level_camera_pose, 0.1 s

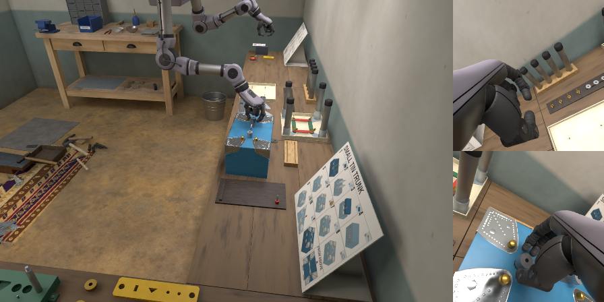R 126 650 1270, -3 100 -2, 90 1 -44, 30, tips 15 24 124, 22 69 126, 5 69 125, -11 40 66, -27 38 59. L 244 460 1992, 5 100 -1, -100 5 5, 7, tips 15 -31 108, 22 -62 109, 5 -43 74, -11 -40 66, -27 -38 59. Base. Camera 1623, 0 55 84, 100 0 0
R532662567497600498590501456030t500500500i500500500m500500500r500500500l500500500 L561615748505600499400505505007t500500500i500500500m500500500r500500500l500500500 B500500500

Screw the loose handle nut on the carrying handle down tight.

R532662567499600499600501506030 L561615748505600500400505505007t500499500r500500499
